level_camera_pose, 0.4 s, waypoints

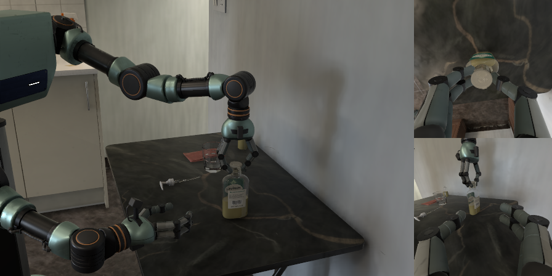R -68 551 904, 75 2 66, 66 -2 -75, 61, tips 0 -40 146, 12 38 146, -12 38 146. L 87 519 1105, 0 100 0, 100 0 9, 25, tips 0 21 145, 12 -22 146, -12 -20 146. Camera 1427, 0 36 93, 100 -1 0
R483638476575502566566498425061t500500500i500500500m500500500 L522630526500600500600500509025t500500500i500500500m500500500

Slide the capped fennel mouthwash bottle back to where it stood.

R483638476575502566566498425062t500499500 L521632526500600500600500509010t500475489i500522491m500520492
